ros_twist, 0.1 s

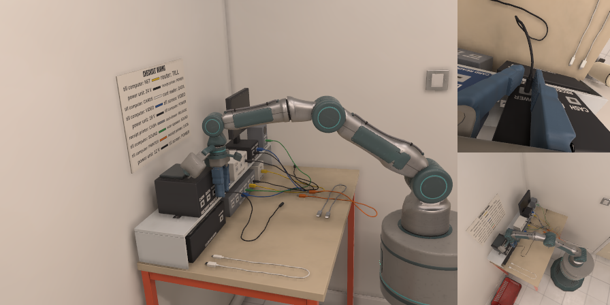R 679 272 985, -3 5 -100, -10 99 6, 19. Base. Camera -43 1478 1594, 46 -83 -31, -88 -46 -8

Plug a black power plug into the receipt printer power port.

twist: {linear: {x: 0.005, y: 0.008, z: 0.085}, angular: {x: 0.00, y: 0.00, z: 0.00}}
gripper: {position: 0.019}
cmd_vel: {linear: {x: 0.000, y: 0.000}, angular: {z: 0.00}}
